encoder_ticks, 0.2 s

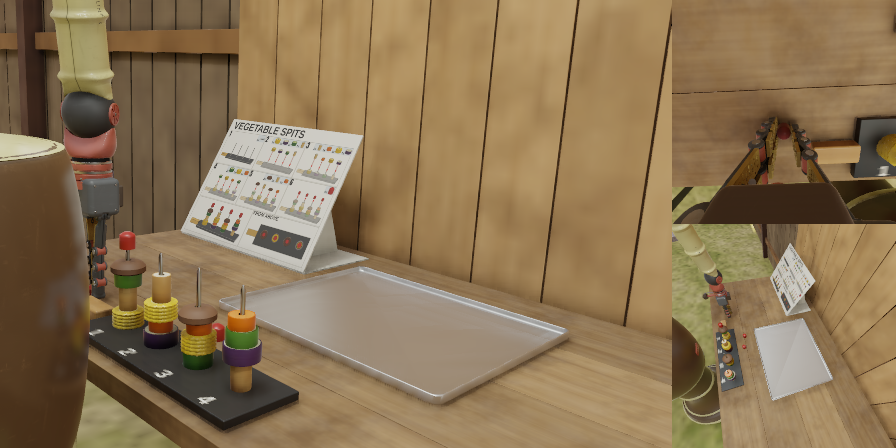R joints -38 21 57 92 0 11 39, 365 266 24, -1 0 -100, -1 -100 0, 20. Torso joints 374. Base. Camera -137 -728 372, 72 66 -21, 69 -73 5
1611,2285,2691,3094,2052,2172,2488,20,374,0,0,2048

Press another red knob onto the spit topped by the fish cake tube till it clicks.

1611,2283,2691,3095,2052,2173,2488,12,374,0,0,2048
